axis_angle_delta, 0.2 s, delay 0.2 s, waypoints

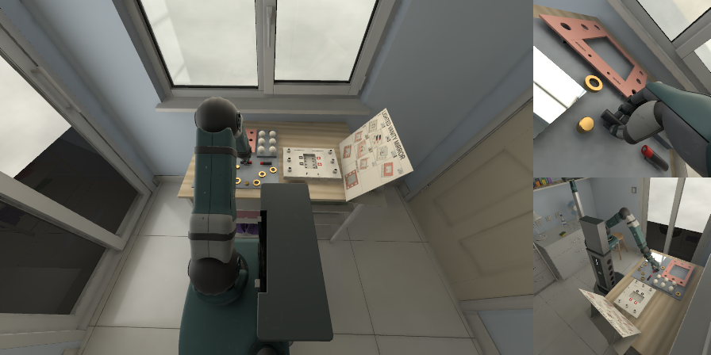R 55 -594 789, -1 -4 -100, -2 -100 4, 12, tips 16 34 124, 21 61 125, 4 61 125. Base. Head -90 52. Camera -60 97 1528, 0 -62 -79, -100 0 0

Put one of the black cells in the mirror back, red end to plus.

position: 0.0 -0.1 1.7; rotation: 0.38 -0.92 -0.04 0.4; gripper: 0.0; thumb: 0.1 1.7 -0.5; index: 0.0 -1.0 -0.3; middle: 0.0 -0.6 -0.2
base: -0.1 0.0 0.0
head: 0.2 0.0
